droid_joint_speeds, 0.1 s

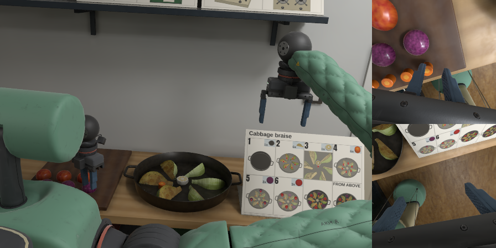R joints 163 77 -128 111 -64 116 -146, 528 -546 380, 0 0 -100, 0 -100 0, 110. L joints 114 39 -107 128 -77 77 56, 568 64 78, 0 -1 -100, -49 -87 0, 32. Torso joints 535. Camera -409 -330 705, 93 6 -36, 9 -99 5

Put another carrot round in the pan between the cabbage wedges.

[0.00, 0.00, 0.00, -0.01, -0.01, 0.00, -0.01, 0.00, -0.06, 0.07, -0.06, 0.08, -0.12, -0.03, 0.02, 0.71, 0.000]
